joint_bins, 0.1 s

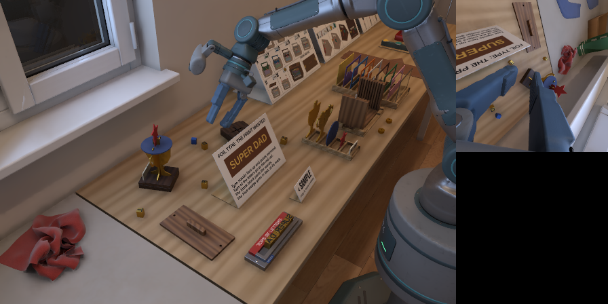R joints 17 29 88 45 59 24, 680 -37 209, 35 52 -78, 78 29 55, 28. Torso joints 34. Base. Camera 472 855 785, 15 -79 -60, -98 -18 -1

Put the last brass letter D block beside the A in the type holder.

133 137 119 127 129 152 78 128 128 128 128
